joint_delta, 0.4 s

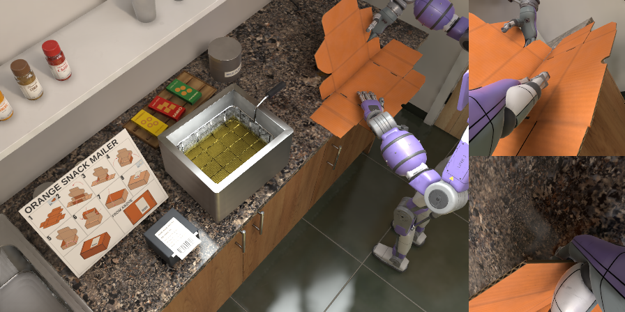R joints 42 19 -11 75 70 -83 87, 533 -90 1019, 0 100 -8, 38 -8 -92, 72, tips 15 3 125, 21 90 126, 4 90 125, -12 91 121. L joints -6 31 -9 119 54 -51 -35, 333 132 890, 18 -20 -96, -64 72 -27, 25, tips 56 -104 74, 27 -141 100, 3 -146 109, -17 -141 101. Torso joints 535. Base. Camera -14 1241 2234, 37 -41 -83, -75 -67 -1

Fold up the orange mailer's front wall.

R427509534579510587371508t500496500i500505500m500505500r500504500 L443535535533568516450505t500500500i500497497m501493493r500496497 B500500500
